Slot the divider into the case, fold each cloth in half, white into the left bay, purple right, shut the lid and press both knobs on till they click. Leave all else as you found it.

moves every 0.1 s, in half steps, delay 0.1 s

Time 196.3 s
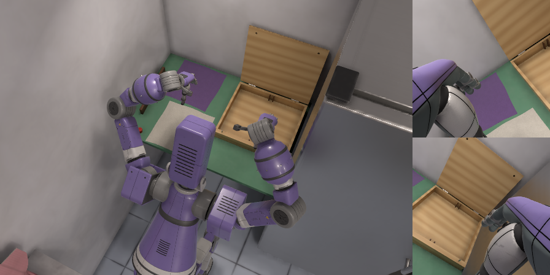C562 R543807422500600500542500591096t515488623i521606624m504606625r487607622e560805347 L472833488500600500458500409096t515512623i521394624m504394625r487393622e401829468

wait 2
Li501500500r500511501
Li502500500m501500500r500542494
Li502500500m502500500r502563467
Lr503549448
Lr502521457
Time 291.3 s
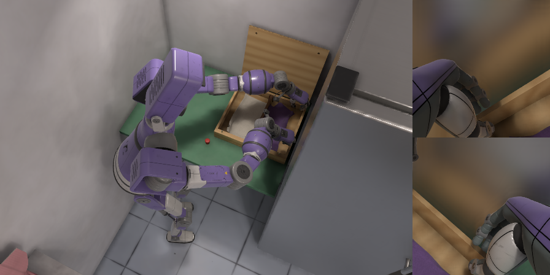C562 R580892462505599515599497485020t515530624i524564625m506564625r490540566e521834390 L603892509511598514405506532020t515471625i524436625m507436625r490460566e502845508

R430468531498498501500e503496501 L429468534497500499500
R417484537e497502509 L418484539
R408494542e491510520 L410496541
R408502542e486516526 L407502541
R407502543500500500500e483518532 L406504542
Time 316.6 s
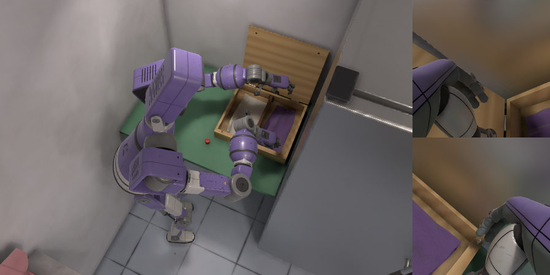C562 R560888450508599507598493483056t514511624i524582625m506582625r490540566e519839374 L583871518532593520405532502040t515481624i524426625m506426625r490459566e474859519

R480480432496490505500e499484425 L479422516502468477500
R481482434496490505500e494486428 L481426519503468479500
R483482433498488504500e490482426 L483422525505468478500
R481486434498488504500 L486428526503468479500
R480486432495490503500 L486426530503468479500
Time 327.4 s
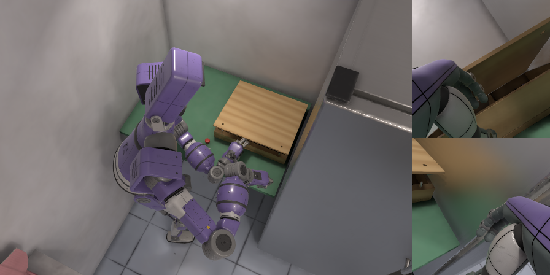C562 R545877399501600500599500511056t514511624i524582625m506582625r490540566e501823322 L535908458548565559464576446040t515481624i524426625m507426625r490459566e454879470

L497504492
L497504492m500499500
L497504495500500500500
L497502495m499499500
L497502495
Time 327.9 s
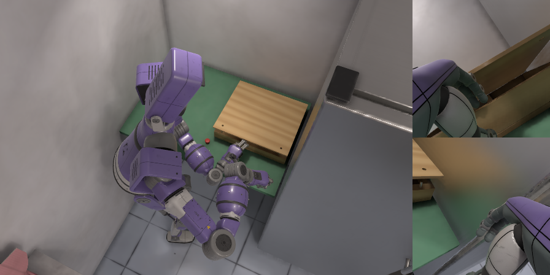C562 R544877399500600500599500511056t514511624i524582625m506582625r490540566e501824322 L534909456549564559464577447040t515481624i524426625m507426625r490459566e455879470

L497504495e508500502
L497504495e509500503
L500504496
L498502494
L498502494
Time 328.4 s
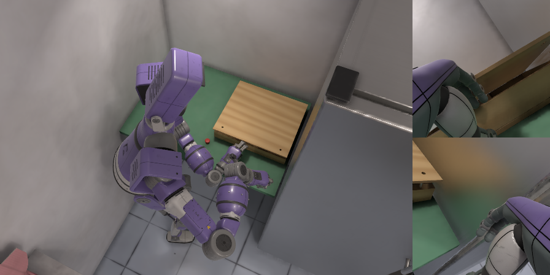C562 R544877399500600500599500511056t514511624i524582625m506582625r490540566e501824322 L534910454549564559464577447040t515481624i524426625m506426625r490459566e456878469

L498502497
L499502498e508498505
L499502498
L499502498m501497500
L498502497
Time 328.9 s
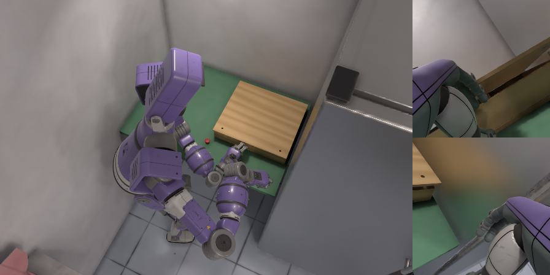C562 R544877399501600500599499511056t514511624i524582625m506582625r490540566e501823322 L533910453549564559464577447040t515481624i524426625m506427625r490459566e457878469

L498502497
hold
L499502498m500496501
L498502497
L498502497
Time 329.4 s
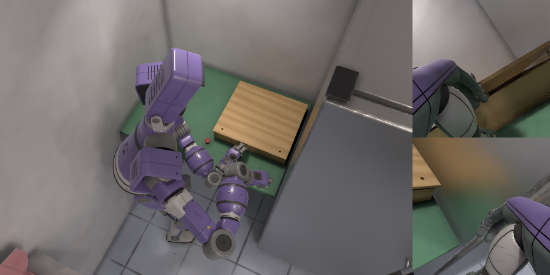C562 R544877399500600500599500511056t514511624i524582625m506582625r490540566e501824322 L533911453548564559464576447040t515481624i524426625m507426625r490459566e457878468

L500500496m499496501
L500500496m499498501e509500503
L497502495e509500503
L497502495m500502499
hold
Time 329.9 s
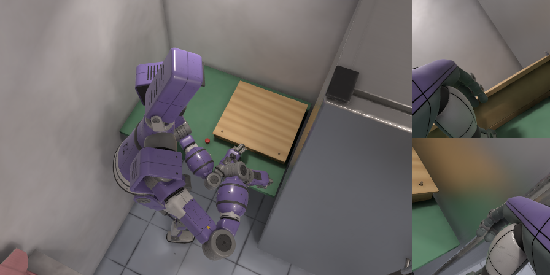C562 R544877399500600500599500511056t514511624i524582625m506582625r490540566e501824322 L532911451549564559464576447041t515481624i524426625m506423626r490459566e458878468

Lm500502499
hold
hold
Rt501505500i500495500m500495500 L498474497t500502500i500498500m500498500
R501500502 L497446495
R505504508499492498500t500505500m500496500 L498430508495500503500e478502517
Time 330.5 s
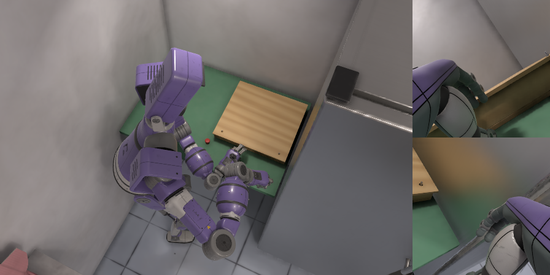C562 R544877399500600500599500511050t515514624i524579625m506579625r490540566e501824322 L532908450548565559464576446042t515482624i524425625m506424625r490459566e458878469

R512508518496482498500t501511499i500495500m500495499r500500499 L501430528488498508500e469504522
R519514530495472496500t500501500i500499500m500499500r500500501 L506450553483496511500e462504527
R525518539495468496500r500500501 L509476570482496512500e467504533
R529518541494464494500 L510490579480496513500
R527518542494464494500 L509494580478496514500
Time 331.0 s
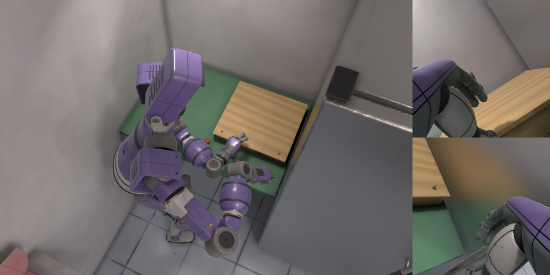C562 R549880405503600497595498531043t515518624i524576625m506576625r490540566e505825327 L533896462541576551459565436044t515483624i524424625m506423625r490459566e450879477

R527516538494464494500 L509496577479496516500
R525518539494464494500 L509496577479496516500
R526518540494464494500 L509496577478496514500
R529518541494464494500 L509496580476496515500e501492547
R528518539494464494500 L510496579479496516500e508490545
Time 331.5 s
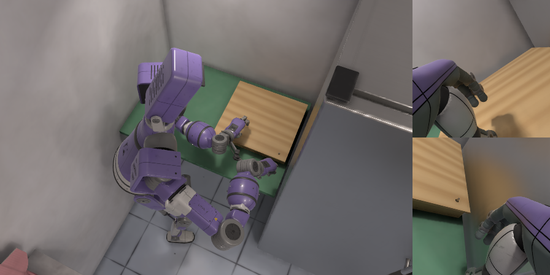C562 R556885416510599493579497561044t515517624i524576625m506576625r490540566e511825334 L535895481528589535453545424044t515483624i524424625m506423625r490459566e448878488

R526520540494464494500 L511494581479496516500e510490541
R525518539494464494500 L509496577478496514500e509490537
R525520539494464494500 L509496577478496514500
R527518538494464494500e527484538 L511494576478496514500
R527518538494464494500e527482542 L510496579478496517500
